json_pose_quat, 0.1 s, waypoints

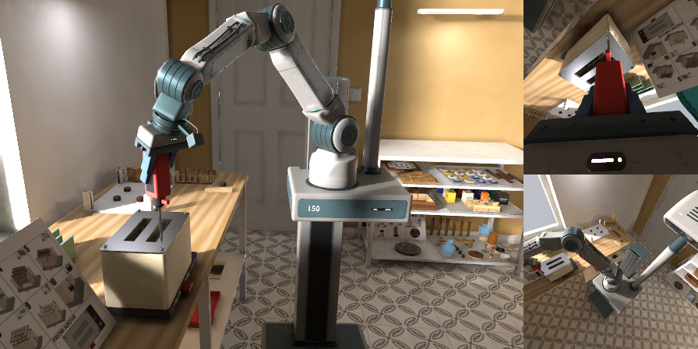R 438 -451 362, -24 -34 -91, 81 -59 0, 42. Base. Camera 1295 -211 623, -96 -1 -29, -1 100 1
{"arm": {"position": [0.438, -0.451, 0.362], "rotation": [0.097, 0.872, 0.441, -0.188], "gripper": 0.042}, "base": [0.000, 0.000, 0.000]}

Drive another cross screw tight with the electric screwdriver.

{"arm": {"position": [0.436, -0.453, 0.344], "rotation": [0.096, 0.872, 0.442, -0.188], "gripper": 0.032}, "base": [0.000, 0.000, 0.001]}
